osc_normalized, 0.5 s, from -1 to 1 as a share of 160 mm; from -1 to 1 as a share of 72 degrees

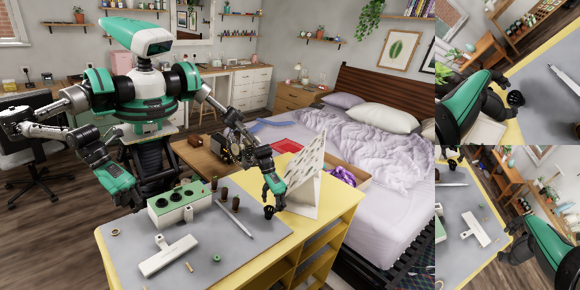R 535 -285 1074, -1 -1 -100, 87 49 -1, 49, tips 15 15 124, 24 78 125, 7 78 125, -10 40 66, -21 39 60. L 640 250 886, 0 0 -100, -100 2 0, 51, tips 15 -14 124, 23 -80 125, 7 -80 125, -10 -40 66, -21 -39 60. Base. Camera 1116 -424 1583, -69 54 -48, 59 80 6

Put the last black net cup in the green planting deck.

[0.000, 0.000, 0.000, 0.000, 0.000, 0.000, -0.02, 0.000, 0.000, 0.000, 0.000, 0.000, 0.000, 0.000, 0.000, 0.000, 0.000, 0.000, 0.000, 0.000, 0.000, 0.000, 0.001, 0.004, -0.086, 0.003, -0.002, 0.005, 0.22, 0.000, -0.046, 0.000, 0.000, 0.050, 0.000, -0.001, 0.046, 0.000, 0.000, 0.000, 0.000, 0.000, 0.000, 0.000, 0.000, 0.000, 0.000]
